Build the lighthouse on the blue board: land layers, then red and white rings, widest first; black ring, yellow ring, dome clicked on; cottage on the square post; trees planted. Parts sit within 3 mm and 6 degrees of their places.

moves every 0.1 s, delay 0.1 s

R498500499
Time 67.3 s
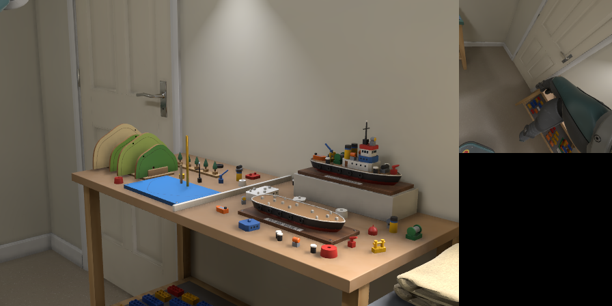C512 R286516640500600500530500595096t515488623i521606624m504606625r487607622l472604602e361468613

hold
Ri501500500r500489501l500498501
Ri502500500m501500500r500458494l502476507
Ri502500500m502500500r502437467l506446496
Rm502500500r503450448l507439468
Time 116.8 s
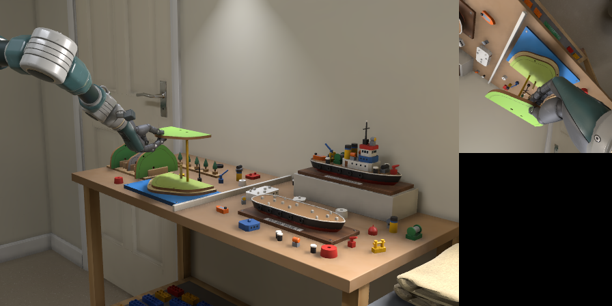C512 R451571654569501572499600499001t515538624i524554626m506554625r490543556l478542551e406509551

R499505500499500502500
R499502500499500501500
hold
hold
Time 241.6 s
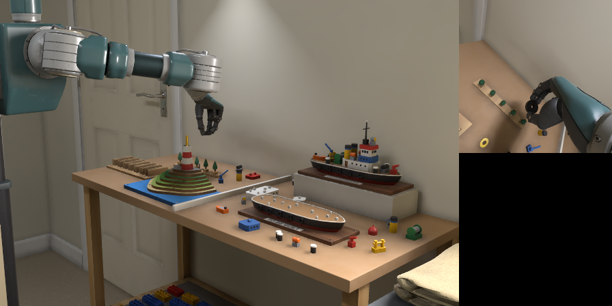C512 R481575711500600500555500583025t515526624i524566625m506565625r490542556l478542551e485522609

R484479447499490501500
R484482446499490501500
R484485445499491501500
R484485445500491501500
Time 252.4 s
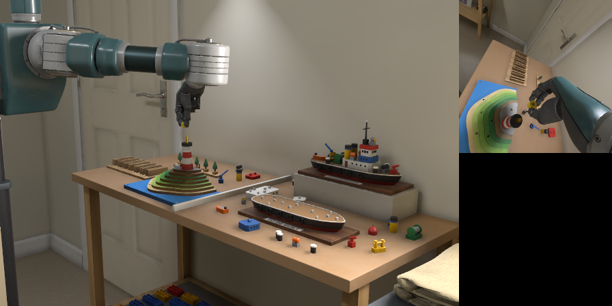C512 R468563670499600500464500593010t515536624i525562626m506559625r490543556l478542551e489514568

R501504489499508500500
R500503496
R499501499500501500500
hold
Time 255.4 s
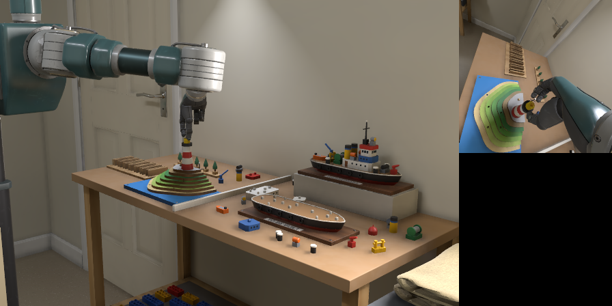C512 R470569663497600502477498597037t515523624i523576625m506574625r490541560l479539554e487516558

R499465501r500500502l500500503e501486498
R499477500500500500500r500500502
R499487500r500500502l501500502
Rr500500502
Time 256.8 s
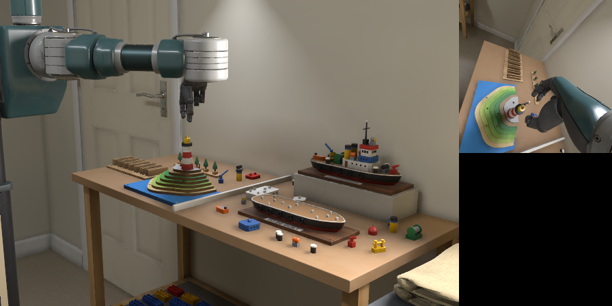C512 R470557661497600502474498597045t515517624i524577625m506577625r490541566l479539560e489511557

B488465524
B486461528
B486457531
B485454534
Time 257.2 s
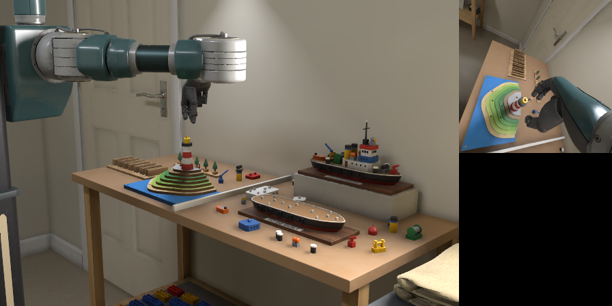C512 R473557655497600502467497595045t515517624i524577625m506577625r490541566l479539560e499511552

B484451536
B483449537
B483447538
B483446538
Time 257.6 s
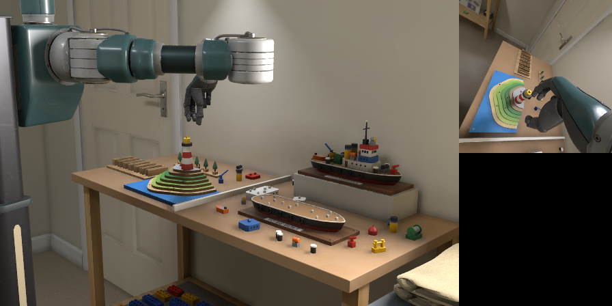C512 R477557647497600501458498591045t515517624i524577625m506577625r490541566l479539560e513511548

B482446539
B482447538
B483448537
B484450536
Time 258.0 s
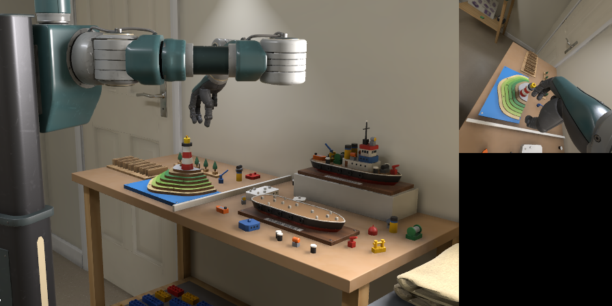C512 R483557638497600501448497585045t515517624i524577625m506577625r490541566l479539560e530511544

B485453534
B486457532
B487461528
B488465525
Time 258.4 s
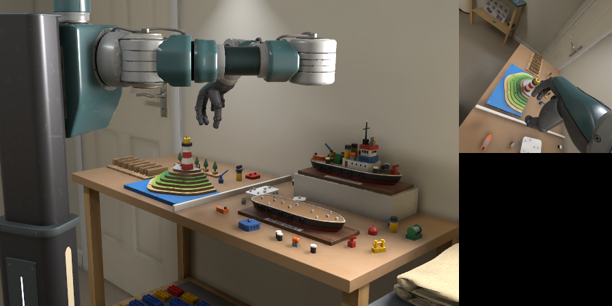C512 R488557632497600501440497580045t515517624i524577625m506577625r490541566l479539560e544511543

B489470521
B491475518
B493481514
B496488509
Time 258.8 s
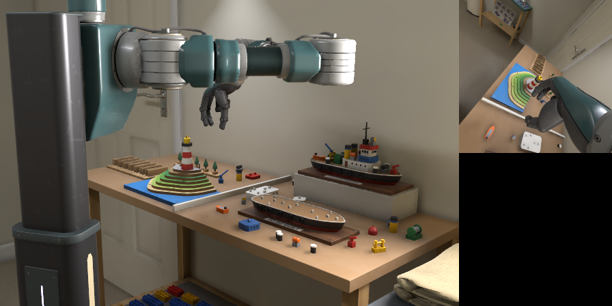C512 R492557628497600500435497576045t515517624i524577625m506577625r490541566l479539560e554511542

B498494505
hold
hold
hold
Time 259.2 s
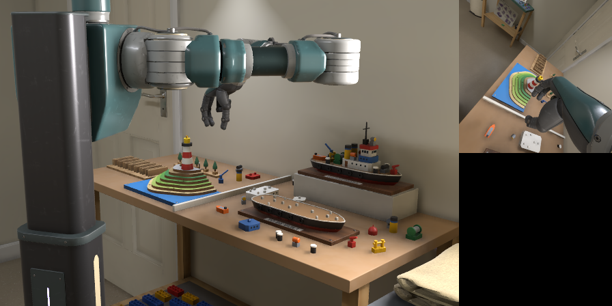C512 R492557627497600500434498575045t515517624i524577625m506577625r490541566l479539560e557511543

hold
hold
R503499497500503500500
R509500495500507500500
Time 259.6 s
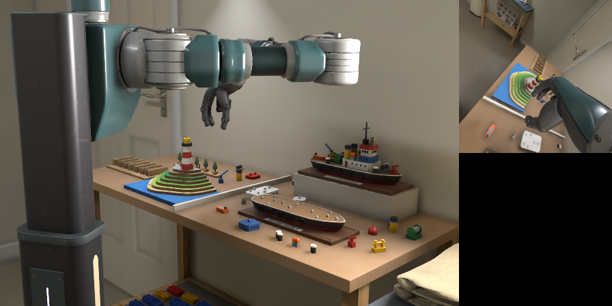C512 R493557627497600500434497575045t515517624i524577625m506577625r490541566l479539560e557511542

R517500492500513500500
R523500489500517500500
R527500487500520500500
R528501487499520500500
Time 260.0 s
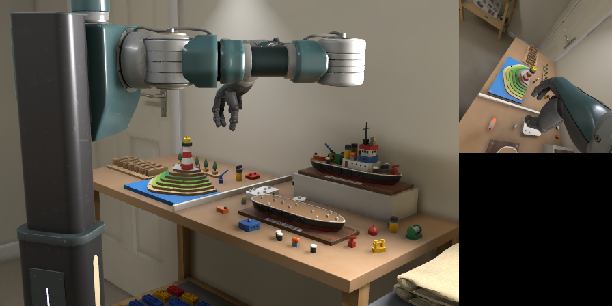C512 R501557624496600501451497587045t515517624i524577625m506577625r490541566l479539560e558511535

R528501487499520499500
R527501487499520499500
R527501487500520499500
R527501488500520500500
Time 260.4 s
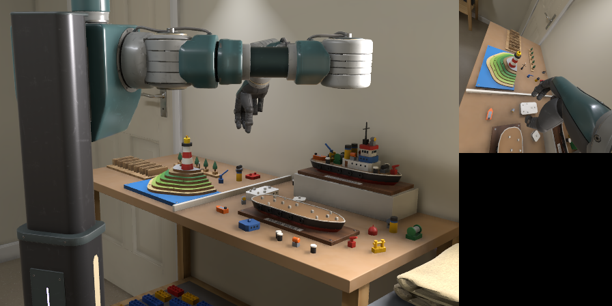C512 R513557619497600501478498598045t515517624i524577625m506577625r490541566l479539560e558511523

R528501488500520500500
R528501487499520499500
R527501487499520499500
R527501487499520500500
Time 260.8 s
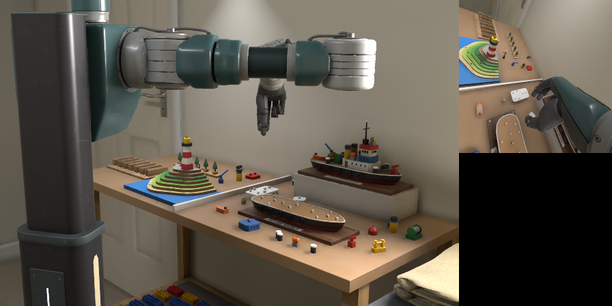C512 R526558614498600501507499600045t515517624i524577625m506577625r490541566l479539560e558511514

R527501487500520500500
R527502487500520499500
R526502487499520499500
R526503487499520499500
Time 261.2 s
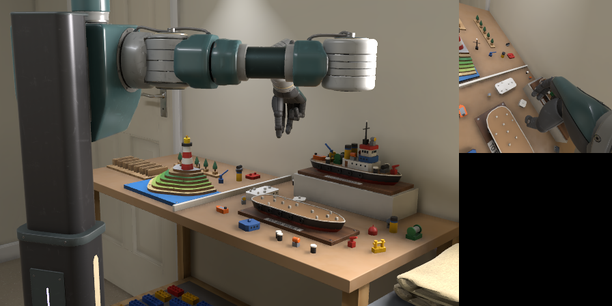C512 R538559610498600502535499594045t515517624i524577625m506577625r490541566l479539560e557511507

R525505486500520500500
R524507485500520500500
R523508485499520499500
R522509485499520499500
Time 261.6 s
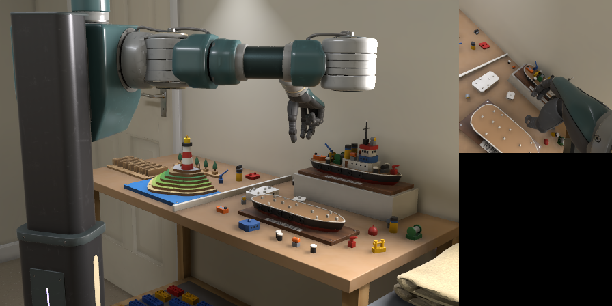C512 R549561604498600502561500579045t515517624i524577625m506577625r490541566l479539560e555510503

R521511484499520499500
R521512483499520500500
R520513483500520500500
R519515482500521499500
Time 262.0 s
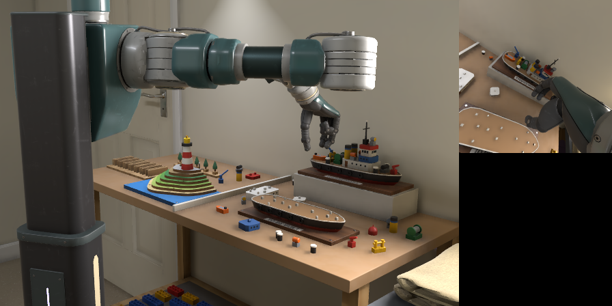C512 R558566598498600501581501559045t515517624i524577625m506577625r490541566l479539560e555510501

R518516482499520499500
R517516482499520499500
R517517482499520500500
R517517481500520500500
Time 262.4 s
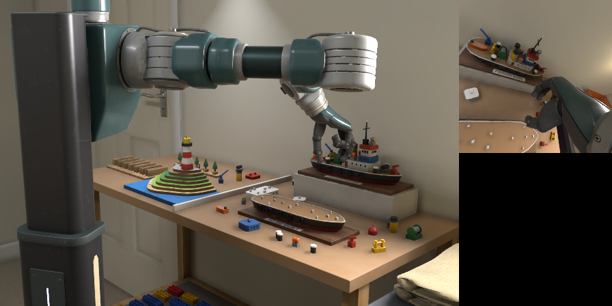C512 R566573591499600501595500532045t515517624i524577625m506577625r490541566l479539560e555510501

R517518481500520499500
R517517481499520499500
R517517482499520500500
R517517482499520500500
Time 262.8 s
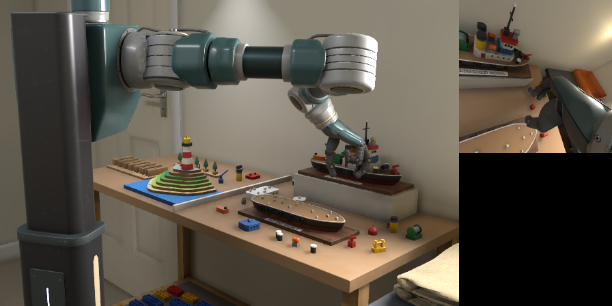C512 R574581584499600501600501504045t515517624i524577625m506577625r490541566l479539560e555510501

R517518482500520499500
R517517482500520499500
R517517481499520499500
R517517481499520500500
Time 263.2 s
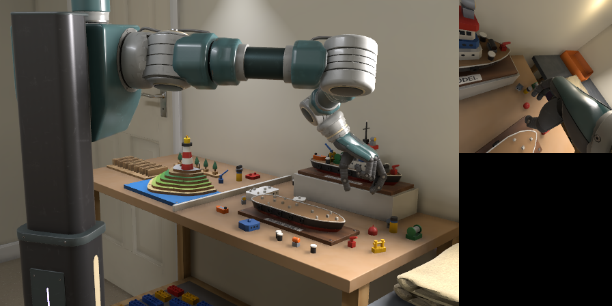C512 R582588577500600501597500475045t515517624i524577625m506577625r490541566l479539560e556511504

R516519483500519500500
R513520485500517500500
R507519491500512499500
R502516497500507499500
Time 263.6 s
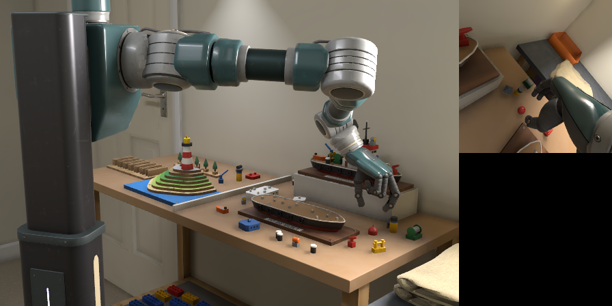C512 R589597570499600500587501451045t515517624i524577625m506577625r490541566l479539560e556513507

R499509499
hold
R499499499
hold
hold
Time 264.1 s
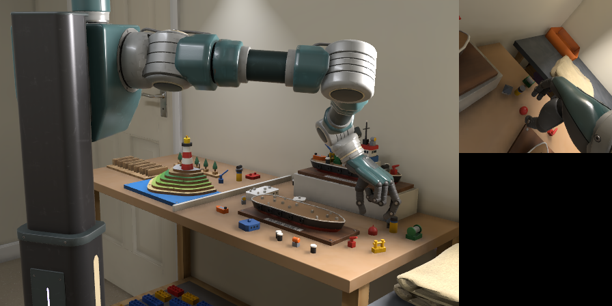C512 R589600570500600500585500447045t515517624i524577625m506577625r490541566l479539560e557514510

hold
R497505500t500505500i500495500m500496500
R496512500
R497519500m501496500
R498521500t500504500i500496500m501496500
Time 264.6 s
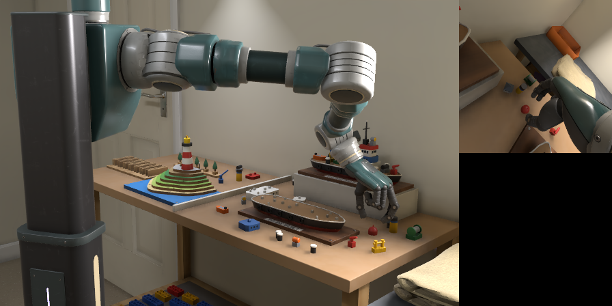C512 R589604570500600500585500447037t515521624i524572625m506573625r490541566l479539560e557515511

R498518500i500496500m500496500
R498513499t500504500i500496500m500496500
R498506499500500500500t500504500i500496500m500496500
Rt500504500i500496500m500496500
